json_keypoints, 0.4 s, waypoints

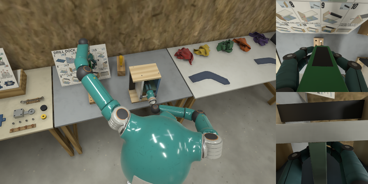R 492 187 148, 85 52 -1, 0 1 100, 9, tips 0 -15 145, 12 11 146, -12 11 146. L 459 638 205, -1 -1 -100, 51 -86 1, 35, tips 0 25 145, 12 -26 146, -12 -26 146. Base. Camera -379 83 1235, 58 10 -81, 27 -96 7
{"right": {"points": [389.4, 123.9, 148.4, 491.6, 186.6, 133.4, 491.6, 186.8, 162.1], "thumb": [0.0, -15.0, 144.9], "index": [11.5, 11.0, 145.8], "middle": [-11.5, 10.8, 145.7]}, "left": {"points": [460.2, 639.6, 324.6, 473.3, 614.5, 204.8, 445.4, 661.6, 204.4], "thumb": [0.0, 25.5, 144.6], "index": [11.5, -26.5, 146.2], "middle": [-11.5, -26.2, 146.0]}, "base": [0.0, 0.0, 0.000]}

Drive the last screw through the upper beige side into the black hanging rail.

{"right": {"points": [389.1, 123.9, 147.5, 491.1, 187.2, 138.0, 490.9, 187.5, 158.0], "thumb": [0.0, 25.2, 117.8], "index": [11.5, -22.8, 123.8], "middle": [-11.5, -22.3, 125.1]}, "left": {"points": [459.6, 640.9, 300.6, 469.0, 622.9, 180.7, 448.6, 657.1, 180.5], "thumb": [0.0, -18.1, 117.9], "index": [11.5, 10.1, 130.1], "middle": [-11.5, 9.9, 130.2]}, "base": [0.8, -0.1, 0.000]}
